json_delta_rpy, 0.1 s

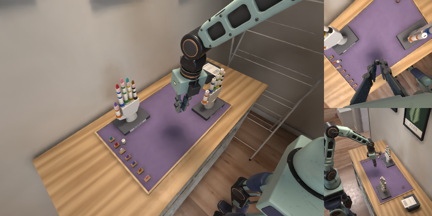R 467 61 182, 11 -4 -99, -37 -93 -1, 14. Base. Camera 219 416 658, 47 -47 -75, -71 -71 0

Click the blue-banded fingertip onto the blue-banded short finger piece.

{"arm": {"position": {"x": -1.4, "y": -20.1, "z": 10.0}, "rotation": {"roll": 0.1, "pitch": 0.2, "yaw": -6.0}, "grip": 0.00}}
